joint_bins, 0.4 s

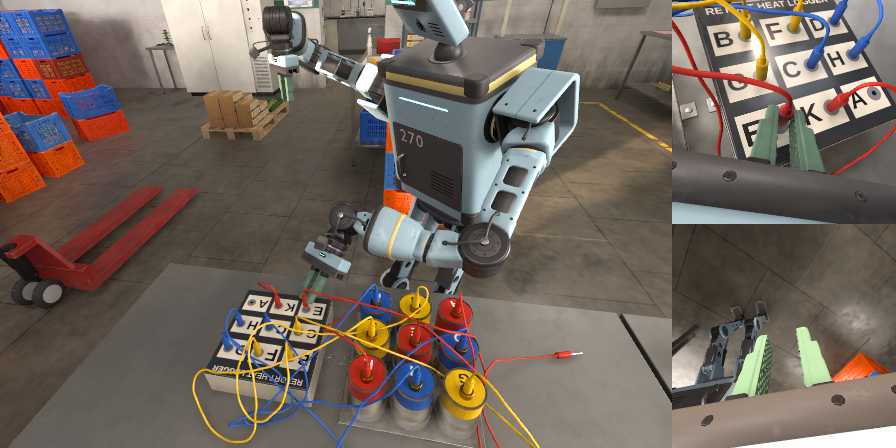R joints 143 75 -94 115 115 -115 46, 329 -386 437, 0 0 -100, 0 -100 0, 26. L joints 70 22 -76 93 12 -84 83, 588 114 110, 72 17 -68, 24 -97 1, 12. Torso joints 491. Base. Camera 820 614 710, -44 -68 -58, -82 57 -4

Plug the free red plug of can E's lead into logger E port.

128 128 128 128 128 128 128 61 125 127 127 124 125 132 129 0 128 128 128 128
